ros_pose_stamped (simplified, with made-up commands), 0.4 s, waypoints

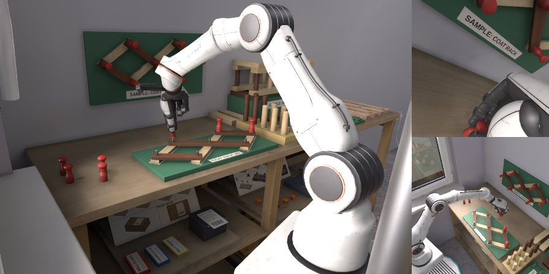R 778 -239 60, -1 -14 -99, 73 -68 9, 5, tips 22 50 176, 34 75 178, 9 78 178, -14 57 93, -30 55 84. Base. Camera -71 601 444, 59 -74 -34, -77 -63 3
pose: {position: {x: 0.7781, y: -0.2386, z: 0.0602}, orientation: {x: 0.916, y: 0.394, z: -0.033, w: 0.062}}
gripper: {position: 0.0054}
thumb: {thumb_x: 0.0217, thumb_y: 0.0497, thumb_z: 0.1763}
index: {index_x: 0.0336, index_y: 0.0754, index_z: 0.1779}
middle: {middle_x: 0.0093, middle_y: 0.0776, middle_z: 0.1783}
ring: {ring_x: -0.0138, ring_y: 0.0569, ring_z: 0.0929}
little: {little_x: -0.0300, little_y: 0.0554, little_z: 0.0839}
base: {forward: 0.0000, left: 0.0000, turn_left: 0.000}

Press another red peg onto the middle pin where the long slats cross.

pose: {position: {x: 0.7257, y: -0.2400, z: 0.1218}, orientation: {x: 0.916, y: 0.395, z: -0.039, w: 0.063}}
gripper: {position: 0.0000}
thumb: {thumb_x: 0.0230, thumb_y: 0.0672, thumb_z: 0.1715}
index: {index_x: 0.0321, index_y: 0.0683, index_z: 0.1747}
middle: {middle_x: 0.0081, middle_y: 0.0676, middle_z: 0.1743}
ring: {ring_x: -0.0138, ring_y: 0.0569, ring_z: 0.0859}
little: {little_x: -0.0289, little_y: 0.0569, little_z: 0.0781}
base: {forward: 0.0000, left: -0.0001, turn_left: 0.000}
